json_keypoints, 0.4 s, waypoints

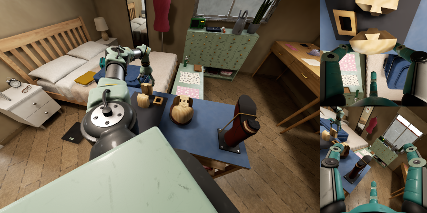R 462 -168 489, 43 90 -7, 90 -43 6, 142, tips 0 -82 147, 71 41 147, -71 41 147. L 364 737 158, -1 0 -100, -97 23 1, 102, tips 0 56 147, 47 -31 147, -56 -33 147. Base. Head 58 49. Camera 67 69 689, 35 55 -76, 85 -53 0
{"right": {"points": [410.2, -275.8, 497.9, 389.0, -133.2, 484.1, 535.1, -202.7, 494.4], "thumb": [0.0, -81.8, 146.7], "index": [70.7, 40.8, 146.7], "middle": [-70.7, 40.8, 146.7]}, "left": {"points": [365.1, 736.4, 278.1, 305.3, 750.8, 158.5, 423.5, 722.4, 157.8], "thumb": [0.0, 55.9, 146.6], "index": [46.5, -30.6, 146.9], "middle": [-55.9, -32.6, 146.8]}, "base": [0.0, 0.0, 0.000], "head": [1.008, 0.854]}

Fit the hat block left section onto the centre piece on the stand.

{"right": {"points": [409.8, -276.5, 497.7, 388.7, -133.9, 484.1, 534.7, -203.4, 494.2]}, "left": {"points": [367.8, 687.4, 345.2, 341.2, 734.7, 225.5, 398.2, 644.4, 224.8], "thumb": [0.0, 46.8, 146.2], "index": [38.3, -19.5, 146.6], "middle": [-56.1, -32.8, 146.7]}, "base": [0.2, -0.2, 0.000]}
